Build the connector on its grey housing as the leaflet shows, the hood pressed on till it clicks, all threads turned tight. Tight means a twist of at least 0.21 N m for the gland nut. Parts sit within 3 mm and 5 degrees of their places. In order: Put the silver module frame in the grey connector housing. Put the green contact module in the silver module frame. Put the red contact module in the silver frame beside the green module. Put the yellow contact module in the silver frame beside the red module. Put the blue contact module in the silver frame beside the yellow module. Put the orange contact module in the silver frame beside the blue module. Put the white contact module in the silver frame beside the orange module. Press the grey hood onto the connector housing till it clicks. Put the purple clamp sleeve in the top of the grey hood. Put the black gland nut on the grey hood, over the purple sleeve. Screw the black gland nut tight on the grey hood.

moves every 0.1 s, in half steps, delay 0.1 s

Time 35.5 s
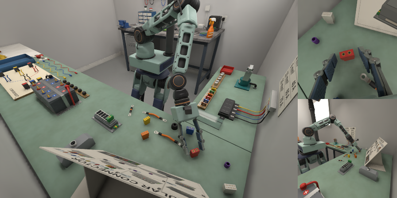C538 R540626331519576437404500471046e542511435

hold
hold
hold
R500496500
R500476500
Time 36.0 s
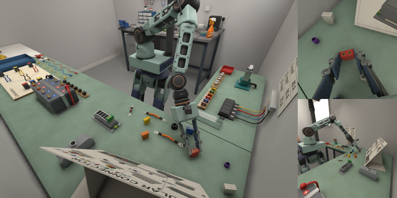C538 R541626331519576437404500470034e542511435

R498452501
R487430505502498499500e465442520
R468418515502494499500
R437434529500490500500
R411458542500484500500
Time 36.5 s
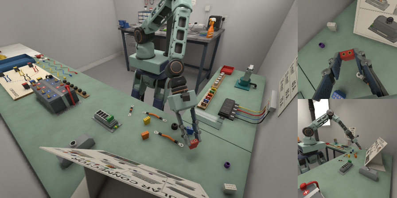C538 R533608334522576438406500467034e532496440

R399480546500482500500e450468498
R396492548500482500500e451480490
R393494548500482500500e448486485
R393494548502482499500e444490483
R391496549500482500500e440494481
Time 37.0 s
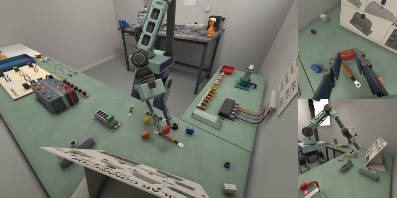C538 R505605347532575443413500451034e518490438

R394494550500482500500e438498480
R394494550500482500500e437502478
R393494548500482500500e436506476
R393496548501482502500e435512475
R394494550501482502500e433514476
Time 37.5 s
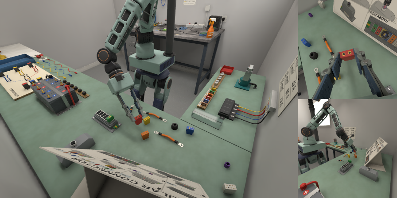C538 R476603361541575449422500437034e500490432

R394494550500484500500e429518477
R394494550500484500500e426524479
R394498550500482500500e423528479
R397502547500482500500e421534480
R411518542500486500500
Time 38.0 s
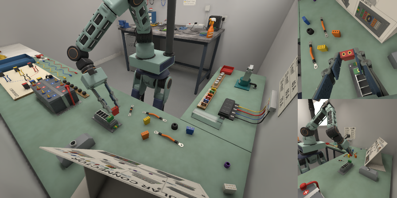C538 R447602375549575457434500425034e480497426

R430536534500490500500
R462546517500494500500
R488546504
R502530499
hold
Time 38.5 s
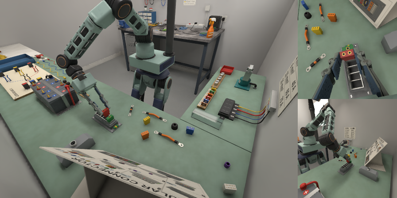C538 R438612379552575460438501421034e469506423

hold
hold
hold
R502500496
R504502492498500501500
R505504491
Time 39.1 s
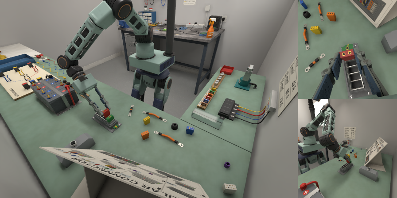C538 R438612379552575459438500422034e470506423

R503508495
R500510500501500502500e504510492
R498510501
R500510500
R500512500
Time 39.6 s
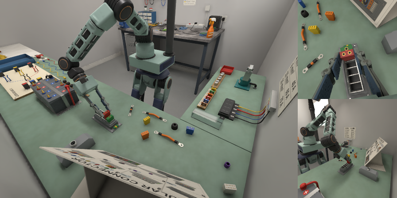C538 R439614378551576460438500422034e470508421

R500512500
R500512500
R500512500
R500510500
R500510500
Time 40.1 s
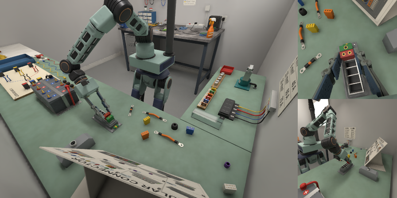C538 R439618378551576460438500421034e469509420

R500510500
R500510500
R500508500
hold
hold
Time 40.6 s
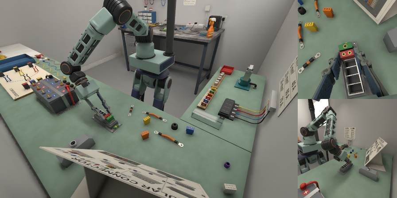C538 R439619378552576459438500421034e469510420

R500504500
R500500500501500502512
hold
hold
hold
R500494500
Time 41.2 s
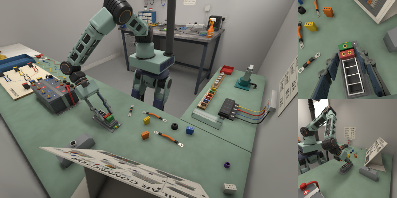C538 R439619378551576460438500421046e469510420

R500476500
R504454499500500500513e517472512
R530442499500504500500e542454518
R563444499501508502500e565440528
R593470499501512502500e580440531
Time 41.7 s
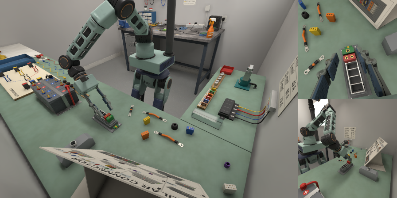C538 R443609378550576459436500423059e478500425

R612498497501514502500e585450530
R616510496502516503500e585458530
R617512497504516502500e582462537
R616512499504514502500e574468539
R603512498503514500500e564474536
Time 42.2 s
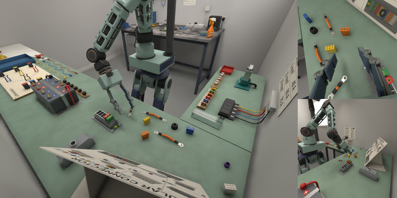C538 R474609377541578453426499433059e500488434

R582508497503512500500
R556506500501506502500
R530502499500502500500
hold
hold
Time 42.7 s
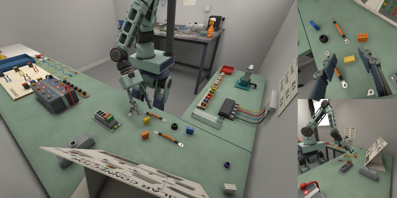C538 R490610377537579451421499439059e508485440

hold
hold
R500520500
R501538502
R500550500
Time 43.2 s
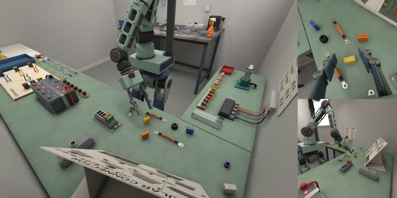C538 R490613377537579451421500439059e508488436

R501552502e505544458
R500548503e506542462
R501540502e503534472
R500522500
hold
